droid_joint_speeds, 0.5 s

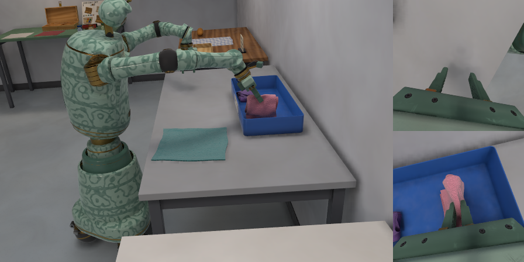R joints 115 19 -117 51 -106 63 -159, 784 -226 910, 53 -7 -84, -3 -100 7, 12. L joints 114 56 -93 117 134 -112 9, 471 247 922, 0 0 -100, -100 -4 0, 50. Torso joints 209. Base. Camera 517 -1773 1510, -1 90 -43, 100 -2 -7

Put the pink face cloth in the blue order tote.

[-0.13, 0.15, -0.06, -0.01, -0.07, -0.16, -0.01, 0.93, 0.00, 0.00, 0.00, 0.00, 0.00, 0.00, 0.00, 0.54, 0.000, 0.000, 0.000, 0.000]
